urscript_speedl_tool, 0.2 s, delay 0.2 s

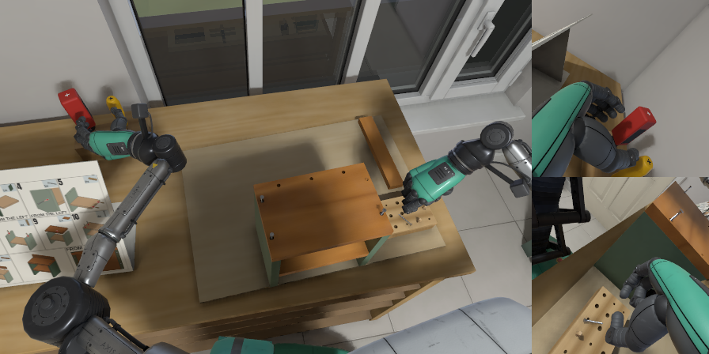R 347 740 351, 0 100 -1, -91 0 -41, 11, tips 17 27 106, 18 63 108, 6 44 75, -9 40 66, -21 39 59. L -371 647 529, -46 25 86, 88 0 47, 54, tips 15 -12 124, 21 -81 126, 4 -82 126, -13 -82 122, -28 -84 110. Base. Camera 880, 1 87 50, 100 -1 0

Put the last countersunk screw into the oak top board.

speedl(in_tool([-0.007, -0.019, 0.114, 0.03, 0.00, -0.53]), a=5) # right
rq_move(236) # right
set_thumb([0.003, 0.022, 0.005]) # right
set_index([-0.001, 0.010, 0.008]) # right
set_middle([-0.002, 0.000, 0.009]) # right
set_ring([0.000, -0.002, 0.006]) # right
set_little([-0.003, 0.000, 0.009]) # right
speedl(in_tool([0.000, 0.000, 0.000, 0.00, 0.00, 0.00]), a=5) # left
rq_move(111) # left
set_thumb([0.000, 0.000, 0.000]) # left
set_index([0.000, 0.000, 0.000]) # left
set_middle([0.000, 0.000, 0.000]) # left
set_ring([0.000, 0.000, 0.000]) # left
set_little([0.000, 0.000, 0.000]) # left
set_base([0.000, 0.000, 0.00])
